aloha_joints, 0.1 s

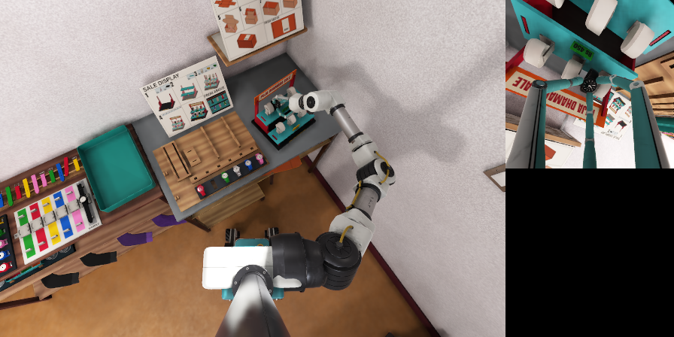R joints 58 41 -58 70 -99 51 67, 756 -146 182, 50 44 -74, -64 77 3, 30, tips 0 -21 199, 19 11 199, -18 11 199. Torso joints 455. Base. Camera 37 -10 1154, 36 0 -93, -2 -100 0
[1.011, 0.722, -1.013, 1.228, -1.731, 0.887, 1.173, 0.17, 0.000, -0.021, 0.199, 0.019, 0.011, 0.199, -0.018, 0.011, 0.199, 0.455, 0.000, 0.000, 0.000]

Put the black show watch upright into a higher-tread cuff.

[1.009, 0.717, -1.016, 1.224, -1.737, 0.880, 1.173, 0.09, 0.000, -0.010, 0.197, 0.008, 0.001, 0.195, -0.008, 0.001, 0.195, 0.455, 0.000, 0.000, 0.000]
